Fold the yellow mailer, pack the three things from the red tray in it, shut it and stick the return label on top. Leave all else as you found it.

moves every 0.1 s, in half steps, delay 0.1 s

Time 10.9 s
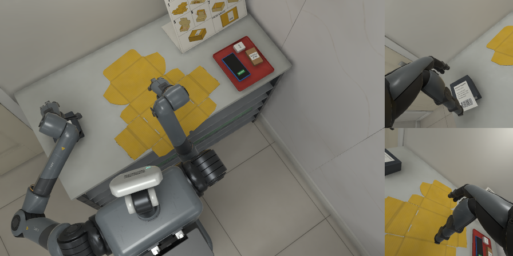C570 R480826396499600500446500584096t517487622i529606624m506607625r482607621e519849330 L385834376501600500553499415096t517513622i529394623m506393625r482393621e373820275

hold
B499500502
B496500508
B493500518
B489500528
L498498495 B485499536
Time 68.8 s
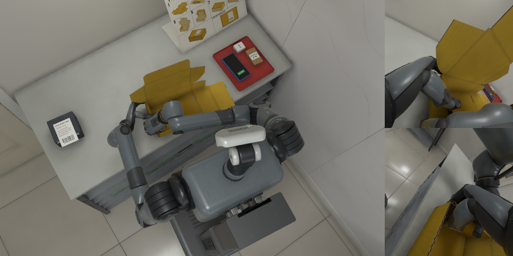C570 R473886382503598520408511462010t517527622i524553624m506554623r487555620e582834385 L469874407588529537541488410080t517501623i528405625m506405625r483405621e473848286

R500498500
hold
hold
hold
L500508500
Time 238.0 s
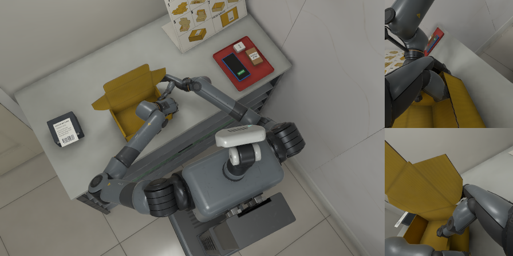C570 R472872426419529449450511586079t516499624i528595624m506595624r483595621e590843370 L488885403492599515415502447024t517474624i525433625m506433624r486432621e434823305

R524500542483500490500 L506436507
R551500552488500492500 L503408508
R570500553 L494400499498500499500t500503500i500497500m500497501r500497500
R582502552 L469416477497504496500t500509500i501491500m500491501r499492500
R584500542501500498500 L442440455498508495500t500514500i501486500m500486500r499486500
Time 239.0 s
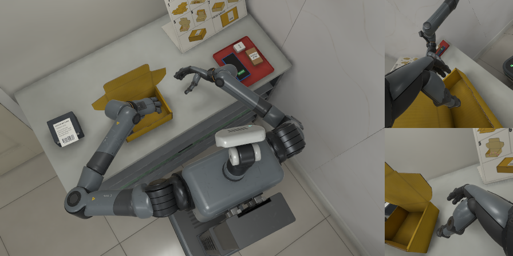C570 R505869433429555455455514588079t516499624i528595624m506595624r483595621e613839370 L466856389501599514411508455079t517501624i528405625m506406625r483406622e421804290

R518476475527502462500t500502500i500498500m500498500r500499500 L395482464495510491500t500506499i500496500
R501476489524502458500i500499500m500499500r500499500 L392484467495510491500i500498499
R491476496522502457500 L391482469495510491500
R489474499524502458500m500499500 L391480469495510491500
R489474499524502458500 L394480468497510492500
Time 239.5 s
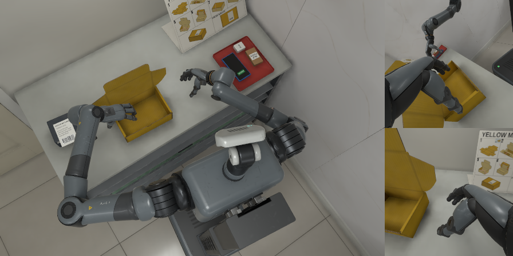C570 R509864428455585473461508592074t517502624i528591624m506593625r483593621e617838369 L439851379511599510408514463095t517509623i529398625m506397625r482398621e419796282

R490474498522504457500 L394480468497510492500
R490478498521504459500 L394482468495510491500e495490524
R494486499514502475500 L394482468495510491500
R497496501 L402482469497510492500
L440490481
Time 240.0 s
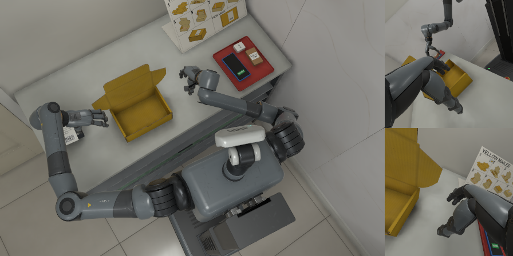C570 R508859429483598490466503594074t517502624i528591624m506592625r483593621e608835379 L411845371520598507406521471096t517510623i529398624m506397625r482398621e418794286

hold
R503500499500500500500 L498502499497500501500
hold
R498500499
hold
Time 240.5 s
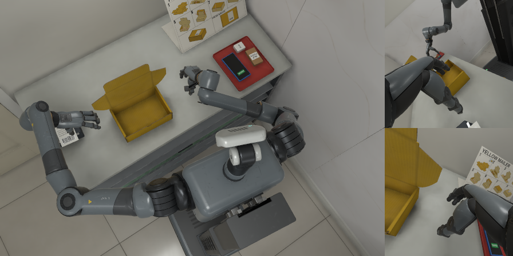C570 R508859429483598490466503594074t517502624i528591624m506592625r483593621e608835379 L406844369521598505406522473096t517510623i529398624m506397625r482398621e418794290

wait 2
Lt500501500i500499500r500499500
Lt500502500i500497500m500498500r500498500
Lt500503499i500497499m500497500r500497500
Li500498499m500496499r500496500
hold
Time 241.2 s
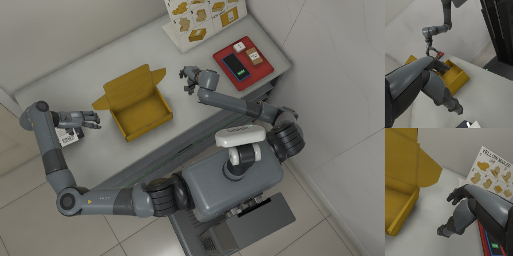C570 R508859429483598490466503594074t517502624i528591624m506592625r483593621e607835379 L406845369521598505406522473096t517511622i529397624m506395625r482395621e418794290

Lm500499500
hold
hold
R520502514501514498500t500495500i500505500m500505500r500504500
R541504526500528496500
R550506530498534495500
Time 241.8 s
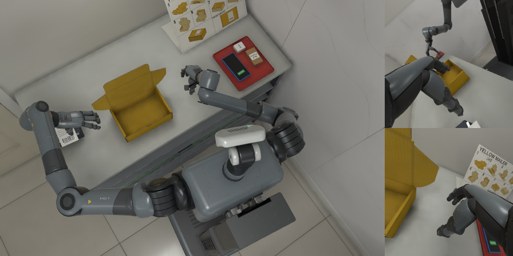C570 R511859431483598492472504596079t516499624i528594625m506594625r483594621e608835379 L406845369521598505406522473096t517513622i529398625m506393625r482393621e418794290

R549504532498534495500
R548504534501536494500
R547506531501536494500
R547506531499534493500
R549506532499534493500
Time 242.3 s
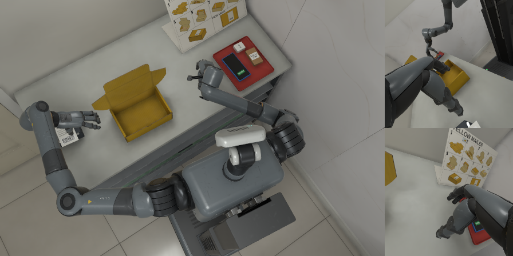C570 R524861439486599496505505600084t516496624i528596624m506597625r483596621e608837377 L406845369521598505406522473096t517513622i529398625m506393625r482393621e418794290

R549506532501534494500
R551508533500534496500e498498504
R552510535498534495500e498496508
R554512536499534493500e495496506
R556514537501536494500e495498506
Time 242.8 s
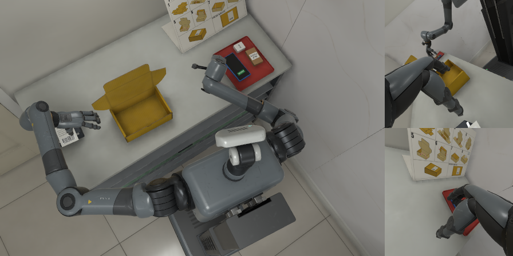C570 R538863448490599498536506593084t516496624i528596624m506597625r483596621e607836377 L406845369521598505406522473096t517513622i529398625m506393625r482393621e418794290

R557516538501534494500
R560520541501534494500
R564524543500534496500
R567528545498534495500
R571532546499534493500
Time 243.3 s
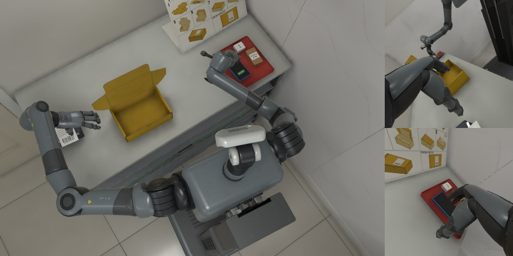C570 R554869459495600500564504577084t516497624i528596624m506597625r483596621e606836379 L406845369521598505406522473096t517513622i529398625m506393625r482393621e418794290

R570534548501534494500
R565532546501532494500e492486521
R542520528500520496500
R515506509501508498500
hold
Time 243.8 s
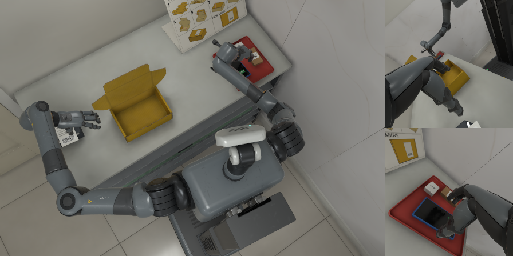C570 R569876470499600499581501558084t516497624i528596624m506597625r483596621e604834383 L406845369521598505406522473096t517513622i529398625m506393625r482393621e418794290

hold
hold
hold
R502534501
R502566501
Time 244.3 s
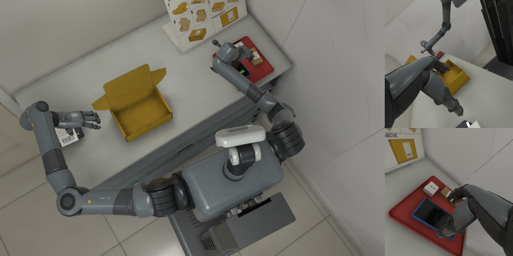C570 R569876470500600500581500558084t516497624i528596624m506597625r483596621e604834383 L406845369521598505406522473096t517513622i529398625m506393625r482393621e418794290

R501566498
R500546500
R500524500
hold
hold
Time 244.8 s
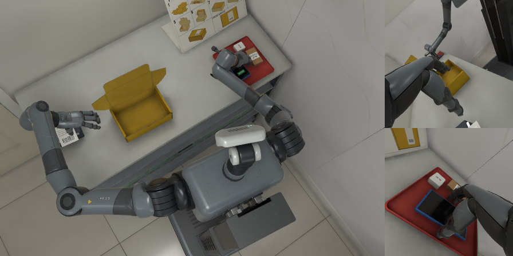C570 R569889470500600500581500558084t516497624i528596624m506597625r483596621e602835381 L406845369521598505406522473096t517513622i529398625m506393625r482393621e418794290

Rt500503500i500496500m500497500r500498500
Rt500505500i499494500m500495500r500496500
Ri499494500m500495500r500496500
Rt500505500i499494500m500495500r500496500
Rt500505500i500499500m500495500r500496500
R500500500t501500500m500495500r500496500
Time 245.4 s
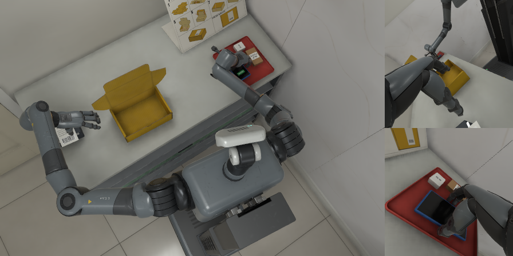C570 R569889470500600500581500558072t517502624i528590624m506591625r483592621e602835381 L406845369521598505406522473096t517513622i529398625m506393625r482393621e418794290

Rt500501500i500498500m500499500r501494500
Rt500511501i499492501m500498500r501494500
Rt501523499i499487500m500495499
Rt501530498i499484500m500493499r500497500
hold
Ri499484499m500492499
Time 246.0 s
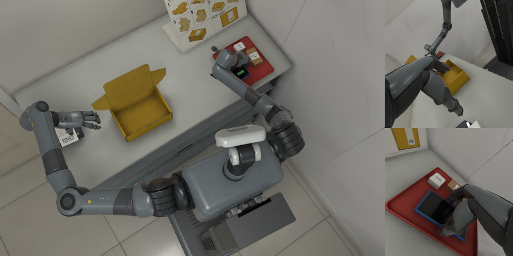C570 R569889470500600500581500558069t517503624i527588625m506589624r484587621e602835381 L406845369521598505406522473096t517513622i529398625m506393625r482393621e418794290

Rt502528498i499483499
hold
Ri499484499
R500496500
R500472500500498500500
R497444496500496500500
R487420490500492500500 L501498498
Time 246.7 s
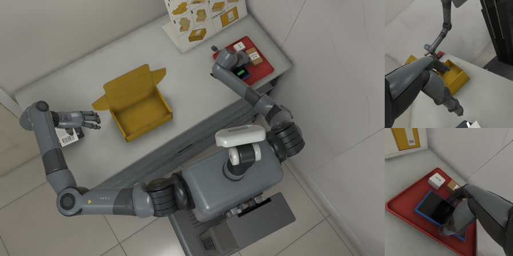C570 R569887470499600500581501559068t516504624i527588625m506589624r484587621e602835381 L406845369521598505406522473096t517513622i529398625m506393625r482393621e418794290

R475408482500484500500e519490507
R460410472500476500500e520490505
R448426465500470500500
R439448460500464500500
R434470456500462500500
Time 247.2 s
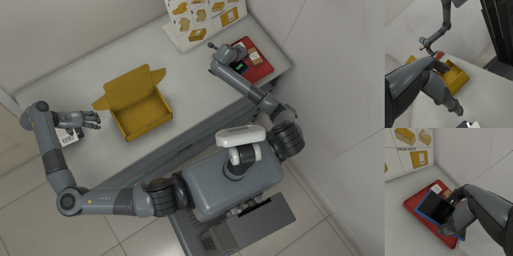C570 R561866464499600500570500571068t516504624i527588625m506589624r484587621e606834382 L406844369521598505406522473096t517513622i529398625m506393625r482393621e418794290

R433488453500464500500
R432494453500464500500
R431498454500462500500e501502498
R431500454498462499500
R433500455497464501500
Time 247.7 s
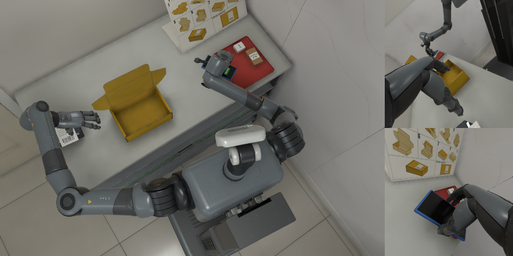C570 R543862452500600501541499591068t516504624i527588625m506589624r484587621e607835380 L406845369521598505406522473096t517513622i529398625m506393625r482393621e418794290

R433498455499464502500
R432498453499462502500
R432498453500464500500e491498505
R431498454500464500500e489496508
R433498455500464500500e485498508
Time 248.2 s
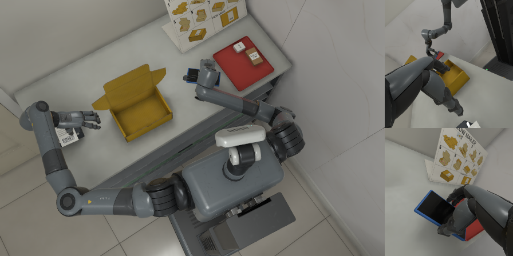C570 R524862439500600500508500600068t516504624i527588625m506589624r484587621e604836380 L406844369521598505406522473096t517513622i529398625m506393625r482393621e418794290

R429500454499462502500e480500506
R424500451499464502500e472500507
R416500448500466500500e463500509
R411500445500468500500e451500510
R407502448499474502500e441500508
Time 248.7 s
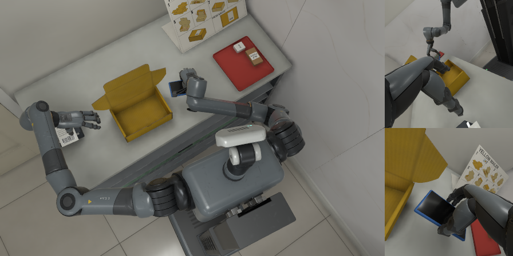C570 R505862427500600500475500597068t516504624i527588625m506589624r484587621e597835382 L406844369521598505406521473096t517513622i529398625m506393625r482393621e418794290

R407506450499480502500e434500504
R407506450500486500500e427498501
R406504451500488500500e423494499
R404504451499488502500e423488499
R406506451499486502500t503529498i499484499m500493500r500497500e429474511
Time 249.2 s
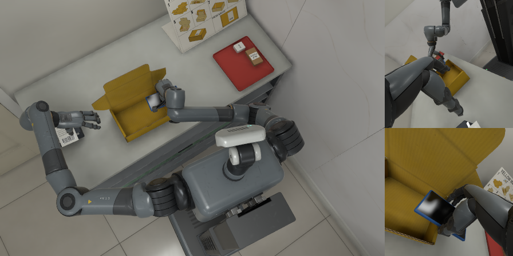C570 R479863413500600500457500590068t516504624i527588625m506589624r484587621e579835383 L406845369521598505406521473096t517513622i529398625m506393625r482393621e418794290

R406506451499486502500e425470509
R413504455499488502500e427474495
R446502470e453486491
hold
R502498501i499483499m500491499r500497500
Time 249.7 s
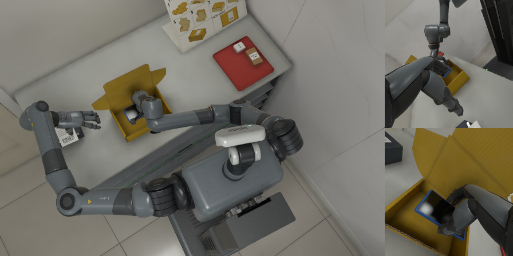C570 R456865401500600500448500585068t516504624i527588625m506589625r484586621e561828383 L405845369521598505406522473096t517513622i529398625m506393625r482393621e418794290

hold
hold
hold
R499538502
R501578503
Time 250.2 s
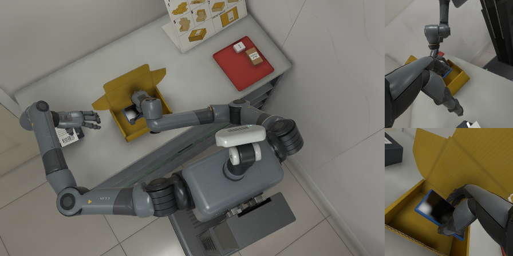C570 R457865401499600499448500586068t516504624i527588625m506589625r484584621e561829383 L406845369521598505406522473096t517513622i529398625m506393625r482393621e418794290

R503594504
R502586501
R501568498
R501546498t504528497i499483499r499498500
R500522500
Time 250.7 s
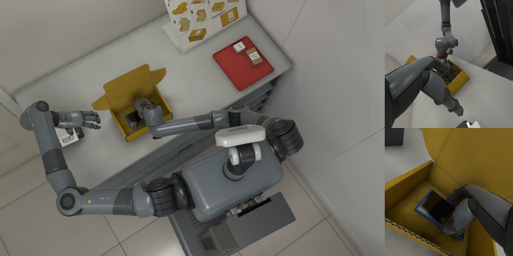C570 R457886401500600499448500586068t516504624i527588625m506589625r484584621e561832378 L406845369521598505406522473096t517513622i529398625m506393625r482393621e418794290

Rt503520499i499489500m500494500r500498500
R504512502499500497500t500505500i500499500m500500501r500499500
Rt499496500i500504500m500502501r500502500
Rt499495500i500505500m500503500r500503500
Rt499495500i501506500m500504500r500504500
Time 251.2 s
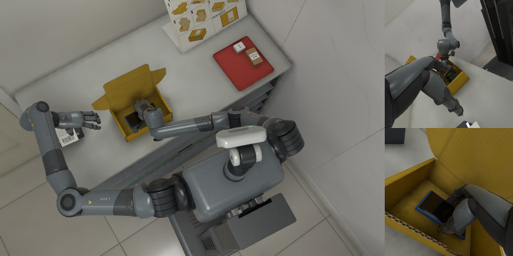C570 R456887401499600501448498585064t517506624i527585625m506587624r484583621e561833378 L406844369521598505406521473096t517513622i529398625m506393625r482393621e418794290

Rt500496500i501507500m500505501r500504500
Rt500495500i501510500m500507501r499506500
Rt500497500i501512500m500505500r499509500
Ri501513500
Ri501511499
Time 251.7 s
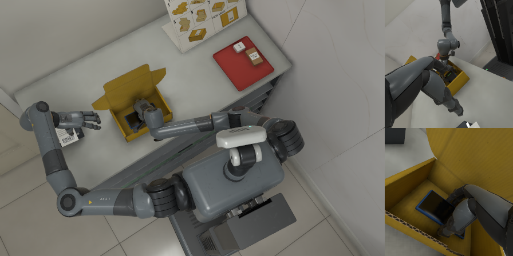C570 R456887401498600501448498585077t516499624i527590625m506595625r483591621e561833378 L406844369521598505406522473096t517513622i529398625m506393625r482393621e418794290

Ri501509499m500499500
Ri501508498m500498500
Ri501508498
Rm500497500
Rm500497500
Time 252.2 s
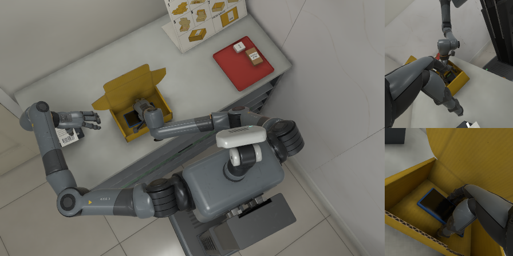C570 R456888401498600501448498585082t516499624i528598625m506597625r483595621e561833378 L406844369521598505406522473096t517513622i529398625m506393625r482393621e418794290

Ri500497500
Ri499494501m500497500
hold
Ri500497501 L501498498
hold
